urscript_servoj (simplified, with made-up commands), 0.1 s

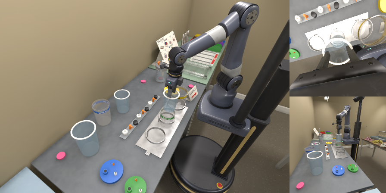R joints -48 18 95 0 67 48, 316 285 1112, 0 0 -100, -1 -100 0, 55. Torso joints 582. Base. Camera 116 946 1636, 38 -68 -63, -87 -50 2
servoj([-0.8389, 0.3116, 1.6542, -0.0036, 1.1750, 0.8461])
rq_move(127)
set_torso([0.582])
set_base([0.000, 0.000, 0.0000])

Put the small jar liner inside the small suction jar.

servoj([-0.8378, 0.3203, 1.6648, 0.0006, 1.1534, 0.8430])
rq_move(122)
set_base([0.000, 0.000, 0.0001])
